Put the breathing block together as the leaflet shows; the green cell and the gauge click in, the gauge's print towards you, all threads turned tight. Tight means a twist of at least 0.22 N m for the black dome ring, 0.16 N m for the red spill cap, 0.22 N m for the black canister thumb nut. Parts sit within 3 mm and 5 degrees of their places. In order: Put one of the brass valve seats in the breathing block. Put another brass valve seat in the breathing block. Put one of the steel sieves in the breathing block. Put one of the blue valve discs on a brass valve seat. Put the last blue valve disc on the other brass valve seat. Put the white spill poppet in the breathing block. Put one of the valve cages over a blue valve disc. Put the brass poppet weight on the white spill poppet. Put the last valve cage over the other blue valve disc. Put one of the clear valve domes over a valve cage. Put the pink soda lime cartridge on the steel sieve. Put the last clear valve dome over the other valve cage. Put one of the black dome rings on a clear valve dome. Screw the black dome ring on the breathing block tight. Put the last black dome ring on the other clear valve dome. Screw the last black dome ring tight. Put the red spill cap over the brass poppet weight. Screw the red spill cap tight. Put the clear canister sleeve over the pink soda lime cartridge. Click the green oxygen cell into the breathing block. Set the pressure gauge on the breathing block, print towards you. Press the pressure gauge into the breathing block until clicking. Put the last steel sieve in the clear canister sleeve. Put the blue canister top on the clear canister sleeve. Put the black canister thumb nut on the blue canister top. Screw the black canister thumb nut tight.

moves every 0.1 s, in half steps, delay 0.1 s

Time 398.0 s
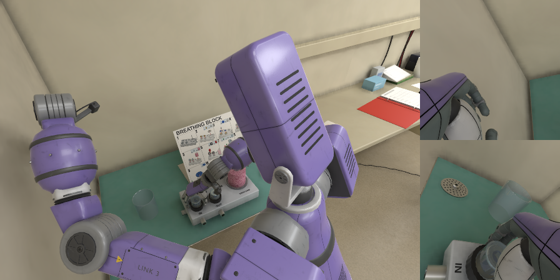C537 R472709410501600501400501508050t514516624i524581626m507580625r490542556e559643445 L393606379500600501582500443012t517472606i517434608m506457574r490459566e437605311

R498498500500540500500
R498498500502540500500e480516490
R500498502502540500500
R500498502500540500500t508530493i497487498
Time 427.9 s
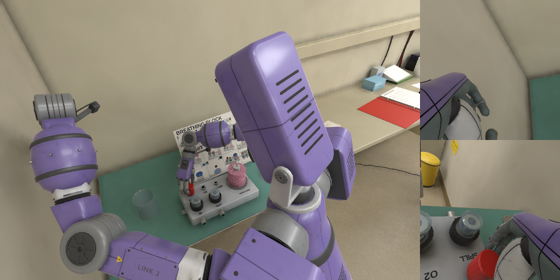C537 R463702429500600500472500404049t515515624i523579625m507578625r490540566e536639441 L393606379500600500582500443012t517472606i517434608m506457574r490459566e437605311

R500502498502446500500
R500502500502474500500t500505500i500495500m500496500
R500500502t500504500i500496500m500496500
Rt500504500i501500500m500496500
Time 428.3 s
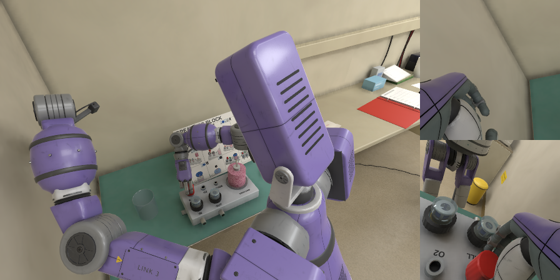C537 R463701428499600499514499401040t515519624i523574625m506574625r490540566e524638434 L393606378500600500582500443012t517472606i517434608m506457574r490459566e437605311

Rt500504500m500501500
Rt500503500i500498500m500499500
R502502502500532498500t500507498i499494499m500496499r500500498
R502502502500574498500t501511497i499492498m500492498r500500497e577502544
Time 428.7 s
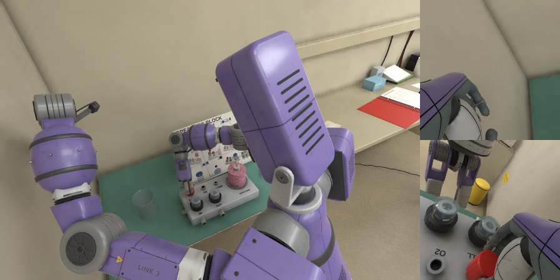C537 R463701429499600500513500401038t515522625i524574626m507575625r490540566e523638434 L393606379500600501582500443012t517472606i517434608m506457574r490459566e437605311

R502502502500600500500r500500497
R502500502500608502500i499493499r500500497
R502500500500606502500r500500497
R502500500500600500500r500500497e585480528
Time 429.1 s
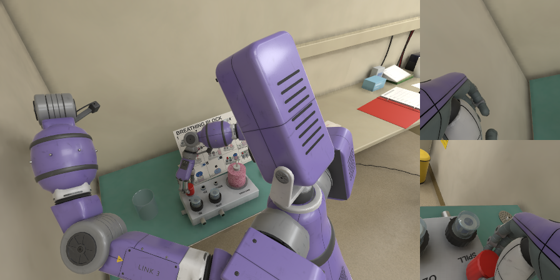C537 R463702429500600501447501415036t515523624i524573625m507574625r490540562e541638443 L394606379500600501582500443012t517472606i517434608m506457574r490459566e437605311

R502500502500592500500r500501497
R502500502500586500500
R502500500500580502500r500501498
R502502500500578502500
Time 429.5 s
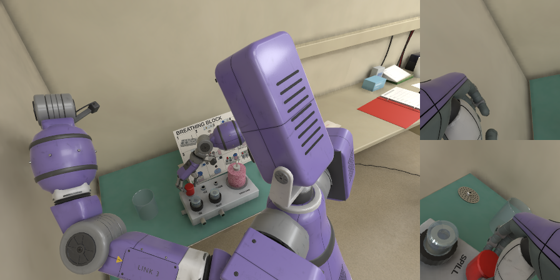C537 R463702428501600501408501462036t515523624i524573625m507573625r490541558e554634447 L393606378500600501582500443012t517472606i517434608m506457574r490459566e437605311

R500500500500578500500r500501498
R500500500500578500500
R500502500500588500500
R500500500500600500500
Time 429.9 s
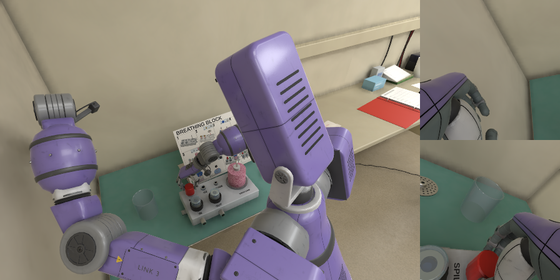C537 R463702428501600500401501516036t515522624i524573625m507573625r490542556e557635447 L393606379500600501582500443012t517472606i517434608m506457574r490459566e437605311

R498500500502608500500
R498500500502612500500
R498500500502610500500
R498500500502610500500t502512498i499495499m499495499r500501500e413534456
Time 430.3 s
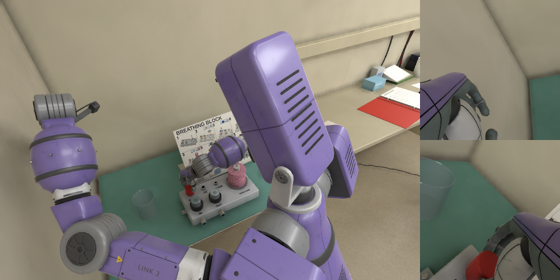C537 R463702428500600500439500579036t515521624i524572625m507572625r490542556e548644443 L393606379500600500582500443012t517472606i517434608m506457574r490459566e437605311

R498500500502586500500t501506499i499498499m500498499
R498500500500548498500t500501500i500501500m500501500r500499500
R500500502t500499500r500499500
R500500502500498500500t501499500i500502500m500502500
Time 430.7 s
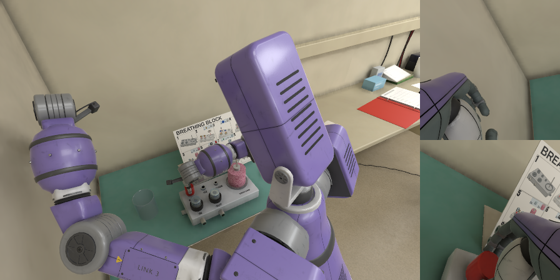C537 R463702428500600500484500599038t514520624i524573625m507573625r490542556e535650436 L393606378500600501582500443012t517472606i517434608m506457574r490459566e437605311

R500500502500466500500t501498500i500503500m500502500
R500500500500426500500t501498500i500504500m500504500
R502500500500398500500t500497500i500504500e579464542
R504500500500386500500r500500502
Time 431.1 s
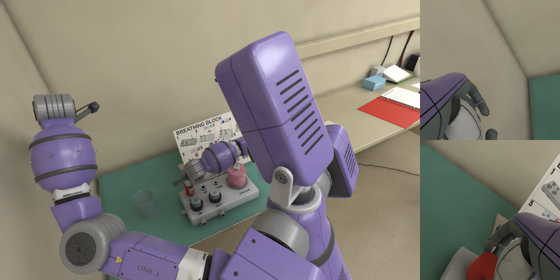C537 R463702428500600500453500588044t515518624i524576625m507577625r490542556e540648439 L393606378500600501582500443012t517472606i517434608m506457574r490459566e437605311

R502500500498386500500t500498500m500501500r500499505
R502502500498382500500m500501500r500499505e565456527
R500500502498394502500r500499506
R500498502498410502500r500499505e516452516
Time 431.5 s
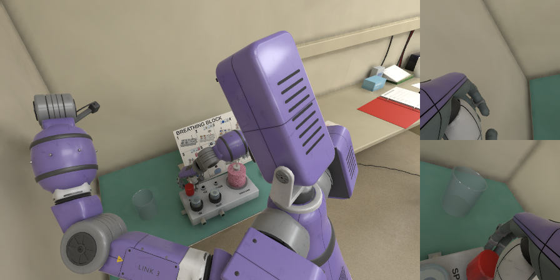C537 R463702428501600501404501527048t515515624i524578625m507578625r490541561e555640446 L393606379500600501582500443012t517472606i517434608m506457574r490459566e437605311

R500498502498420500500
R498496502498424502500r500500502
R498498502498426502500
R498500502500428502500
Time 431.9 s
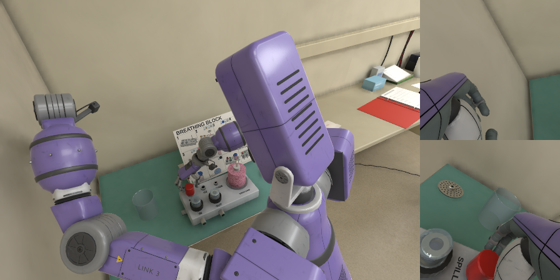C537 R463702428501600500404501472048t515515624i524578625m507578625r490540565e556632448 L393606379500600501582500443012t517472606i517434608m506457574r490459566e437605311

R498498502500420500500e466534487
R498500500500406500500
R500500498498394500500
R498498498500388500500
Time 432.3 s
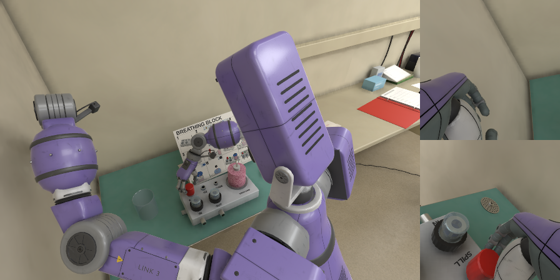C537 R463702429500600500437500423048t515515624i524578625m507578625r490540566e549637446 L393606379500600500582500443012t517472606i517434608m506457574r490459566e437605311

R498498498500400500500t500505500i500495500m500496500
R498500500500434500500
R500500502500466500500m500496500
Rt500504500i500496500m500496500
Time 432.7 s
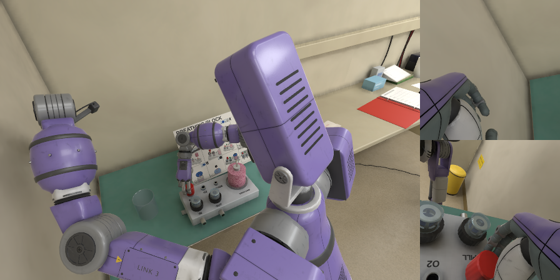C537 R463702428500600499490499400040t515519624i524575625m507575625r490540566e532639438 L393606378500600501582500443012t517472606i517434608m506457574r490459566e437605311

Ri500501500m500496500
Rt500503500m500501500
Rt500501500i500498500m500499500
R500502502502520500500t500505499i500496500m500496499r500500499
R502502500502562500500t500506499i499495500m500495499r500500497
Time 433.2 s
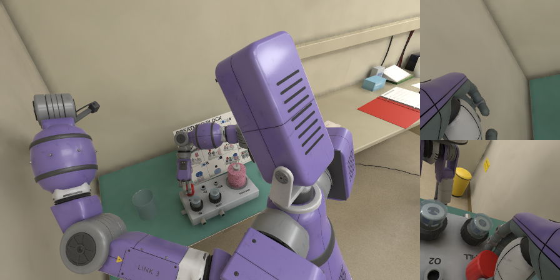C537 R463701429500600499493499400038t515522624i524575625m507575625r490540566e530639438 L393606379500600501582500443012t517472606i517434608m506457574r490459566e437605311

R502502502502598500500t500507499m500495499e599496542
R502502502500610500500t501508499i499495499r500500497
R502502502500610500500t502509499i499494499m499494499r500500497
R502502500498594502500t501510498i499493499m499493498
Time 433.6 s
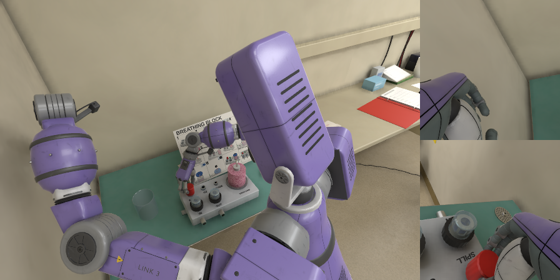C537 R463702429501600501441501420036t515523624i524574626m507573625r490541563e546638444 L394606379500600501582500443012t517472606i517434608m506457574r490459566e437605311

R502502500498586502500r500500497
R502502498500578502500
R502502498500578500500r500501497
R500502498500578500500
